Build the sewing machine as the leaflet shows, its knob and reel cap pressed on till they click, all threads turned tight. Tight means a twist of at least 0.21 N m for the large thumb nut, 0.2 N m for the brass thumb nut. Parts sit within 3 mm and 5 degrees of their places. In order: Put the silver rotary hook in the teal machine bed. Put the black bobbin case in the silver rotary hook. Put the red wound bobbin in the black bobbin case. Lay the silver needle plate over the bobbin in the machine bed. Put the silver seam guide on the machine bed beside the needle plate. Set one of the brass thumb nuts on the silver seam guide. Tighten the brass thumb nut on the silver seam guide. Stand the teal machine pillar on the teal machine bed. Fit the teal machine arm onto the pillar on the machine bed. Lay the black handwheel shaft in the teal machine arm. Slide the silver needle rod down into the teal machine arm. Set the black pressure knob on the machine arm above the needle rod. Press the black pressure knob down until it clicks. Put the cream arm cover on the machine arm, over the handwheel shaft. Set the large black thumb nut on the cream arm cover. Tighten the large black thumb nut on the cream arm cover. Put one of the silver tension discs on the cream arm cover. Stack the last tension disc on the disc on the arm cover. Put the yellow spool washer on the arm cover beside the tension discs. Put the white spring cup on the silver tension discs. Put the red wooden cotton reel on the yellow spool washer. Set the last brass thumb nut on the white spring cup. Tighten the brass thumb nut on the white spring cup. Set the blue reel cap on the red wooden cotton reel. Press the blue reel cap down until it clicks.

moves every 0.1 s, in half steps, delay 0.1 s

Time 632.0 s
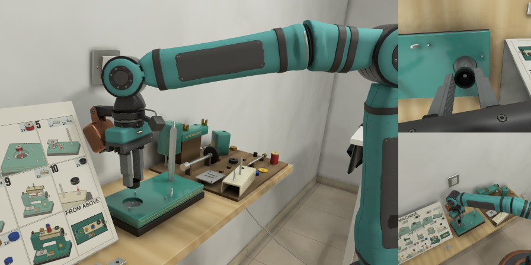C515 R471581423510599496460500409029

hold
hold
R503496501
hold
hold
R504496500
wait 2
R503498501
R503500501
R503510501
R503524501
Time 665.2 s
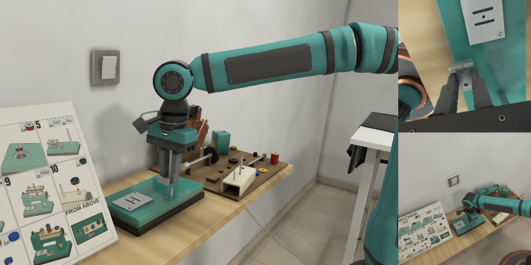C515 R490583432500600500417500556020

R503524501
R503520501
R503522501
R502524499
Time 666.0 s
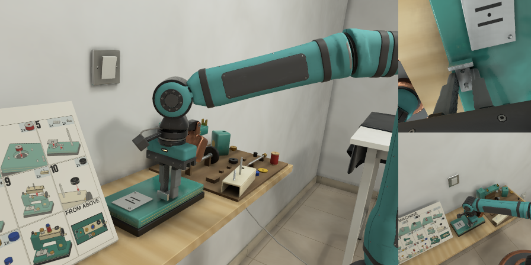C515 R490591432500600500417500556020

hold
hold
R503498501500500500510
R503498501500500500506
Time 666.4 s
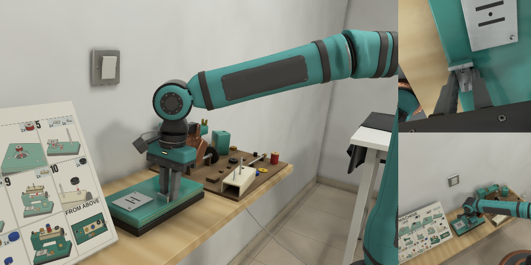C515 R490593432500600500417500556021

hold
hold
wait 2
R502482499
R503464498
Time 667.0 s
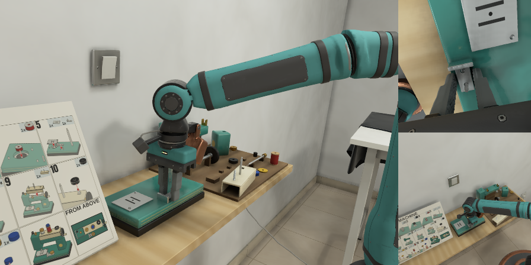C515 R490592432500600500417500556026

R509446496
R522436490
R552438477
R583446473500500500512
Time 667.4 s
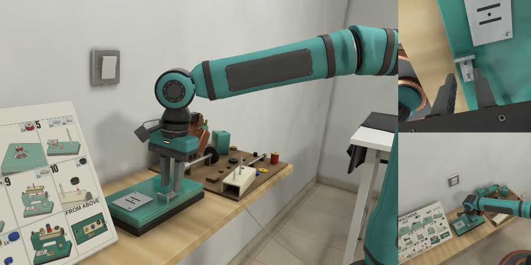C515 R493584431500600500417500556026

R600460505
R601472550
R587484591
R576492613500500500500
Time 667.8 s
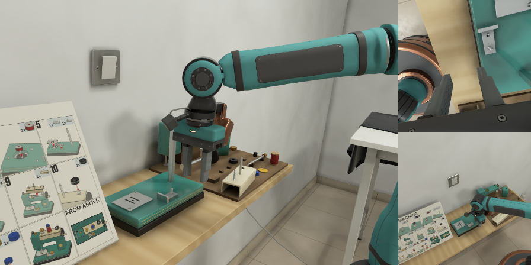C515 R507579433500600500417500556038

R566494624
R560496629
R557496632
R556498634
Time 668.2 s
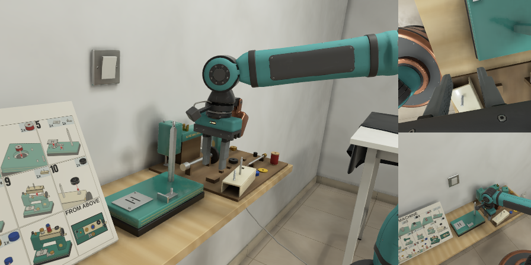C515 R518578456500600499417500556038

R554500635
R554500635
R554500635
R556498634
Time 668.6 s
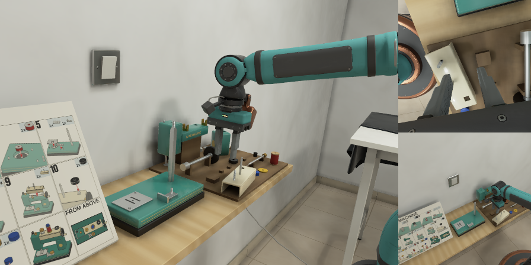C515 R526578475500600499417500556038

R556498634
R556498634
R554500635
R554500635
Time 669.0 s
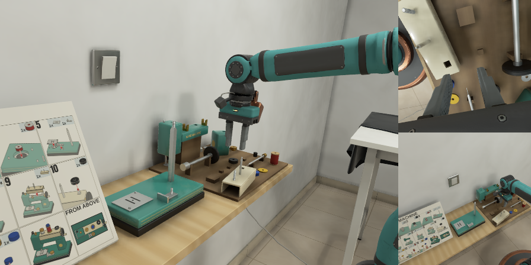C515 R536578499500600499417500556038

R551502637
R546506637
R536512640
R524520640
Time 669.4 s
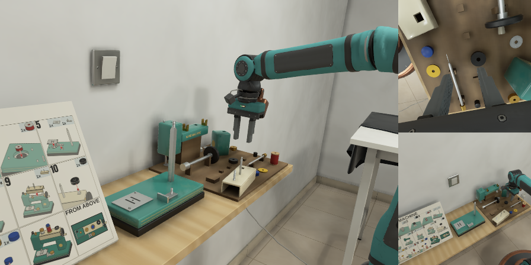C515 R543579521500600499417500556038

R513530641
R500538637
R488542629
R480544617
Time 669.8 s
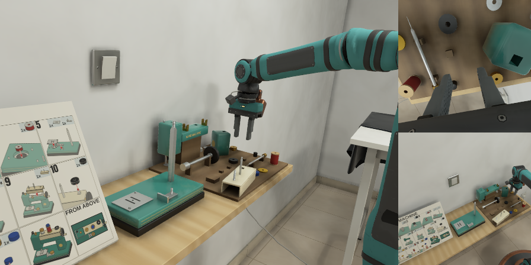C515 R544584543500600499417500556038

R479538594
R481530568
R488518537
hold
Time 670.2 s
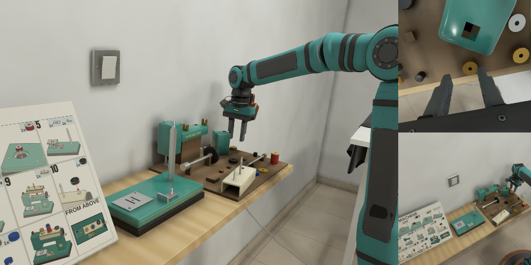C515 R541590555500600500417500556038

hold
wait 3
R499498498
R498498497
hold
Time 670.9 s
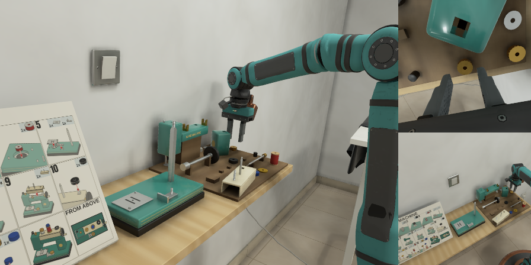C515 R540591557500600500417500556038

hold
hold
R501508497
R501520497
R499534498
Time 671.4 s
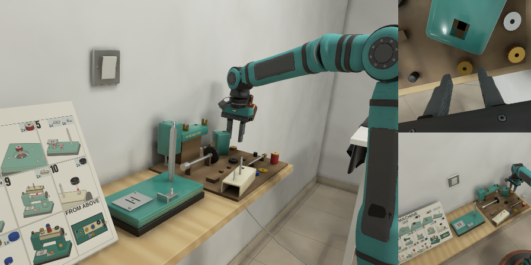C515 R540591556500600500417500556038

R499540498
R499536498
R501528497
R501516497
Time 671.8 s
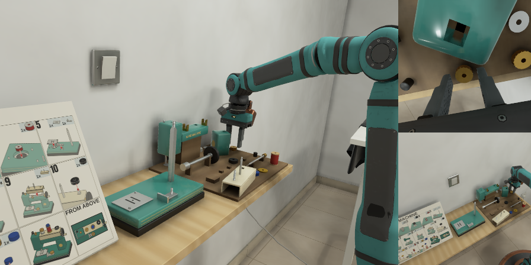C515 R540597556500600500417500556038

hold
hold
hold
R502496499500500500476
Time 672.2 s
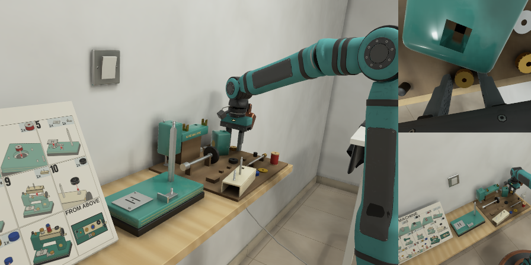C515 R540599556500600500417500556038

hold
hold
hold
hold
hold
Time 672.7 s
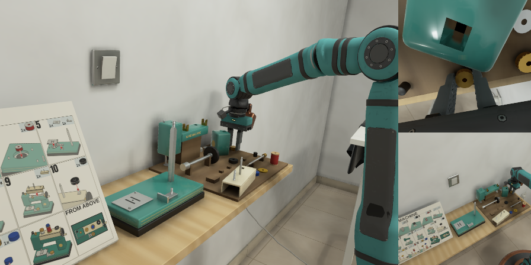C515 R540599556500600500417500556025

R501482497
R507466493500496500500
R532456476501488502500
R558456457501474502500
R563464431500456500500
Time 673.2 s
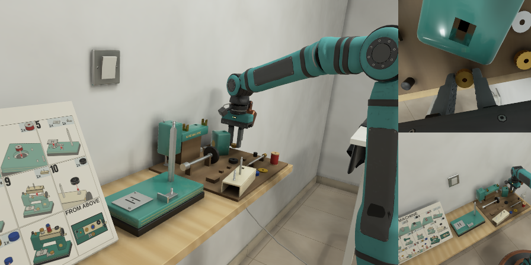C515 R541596556500600500416500554025

R551472414500438500500
R526478404500428500500
R504482402500422500500
R487482400500420500500
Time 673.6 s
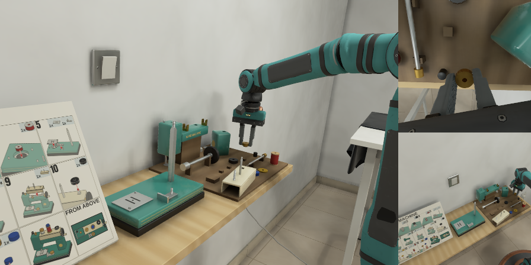C515 R550590542499600500402499521025

R476482403500420500500
R472482403500420500500
R467482405500420500500
R465482406500420500500
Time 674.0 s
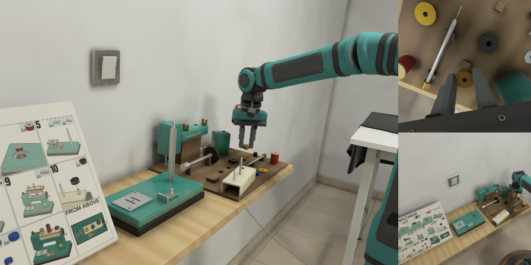C515 R547588528500600501402500482025

R464484405498420499500
R465482406497420501500
R465484405499420502500
R465482406499420502500
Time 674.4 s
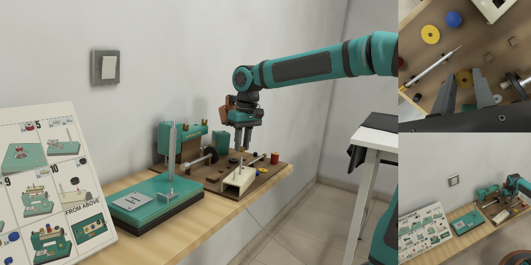C515 R540586511500600500424500435025

R465484406499420501500
R464482407498420501500
R463482407498422501500
R464482406500422500500
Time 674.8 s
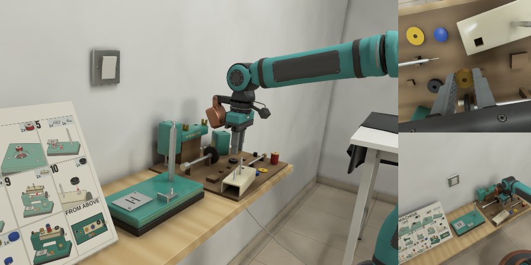C515 R535584497500600500455500411025

R463484407500420500500
R464482406498420500500
R463482406498420500500
R465482407498420500500
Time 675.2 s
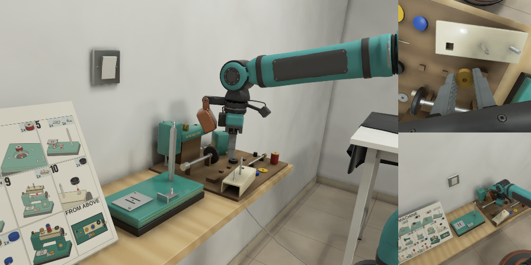C515 R528581480500600501504501400025

R463484406498420502500
R463484406498420502500
R462482407499420502500
R459484408500420500500
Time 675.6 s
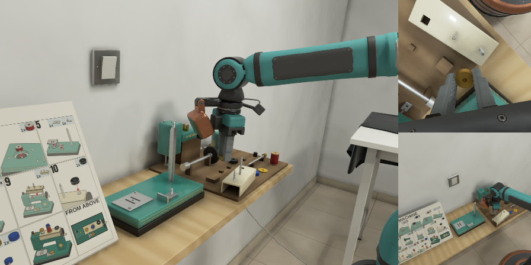C515 R523579467500600500543500410025

R456484412500420500500
R449488413498422499500
R443490418497422500500
R433494423498420501500
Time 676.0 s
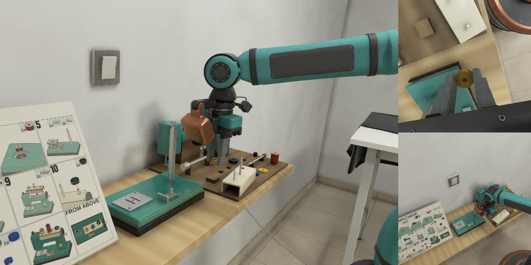C515 R515576451500600501581500442025

R425496427498422501500
R414500433498430501500
R407502439500444500500
R415506455500462500500
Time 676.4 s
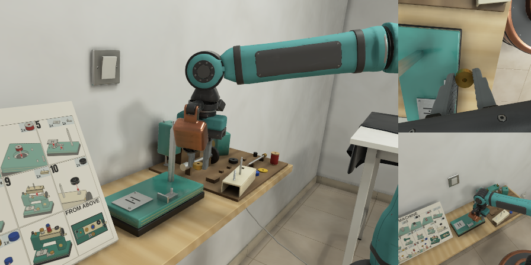C515 R502576439500600500598500481025

R432506468
R460502484
hold
hold
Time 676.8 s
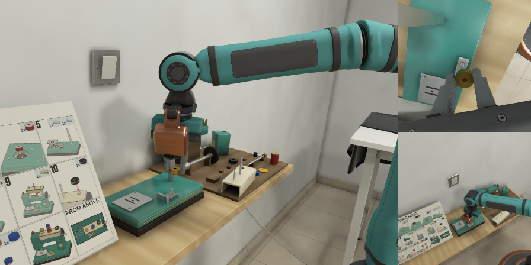C515 R492577434500600501600500493025

hold
R502498500
hold
hold
hold
R504496502
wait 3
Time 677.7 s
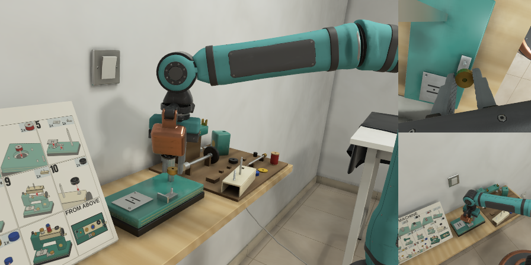C515 R491577434500600500600500493025

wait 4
R504510502
R504524502
R502536502
R502540500
